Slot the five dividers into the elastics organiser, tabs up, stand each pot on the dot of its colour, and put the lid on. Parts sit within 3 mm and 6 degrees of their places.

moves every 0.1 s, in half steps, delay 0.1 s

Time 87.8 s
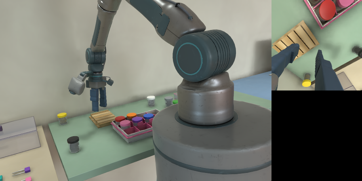C517 R436599520487599493458488410053e490466473

R388498532504510509500
R389498533504508509500
R386498532504508509500
R388500532504510509500
R396508530506510508500
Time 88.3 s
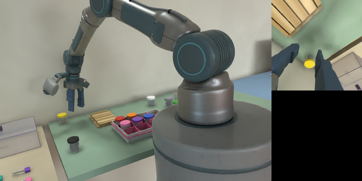C517 R405599528480598497451488413053e478481475

R411514527505508506500
R440514519503504505500
R467508510503502505500
R487504504
R498504501
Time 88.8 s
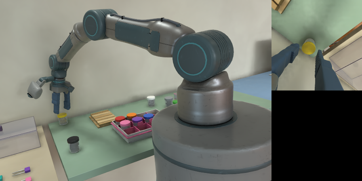C517 R387602533477597501448488416053e469500475

hold
hold
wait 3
R504496500
R504494500
R504494500
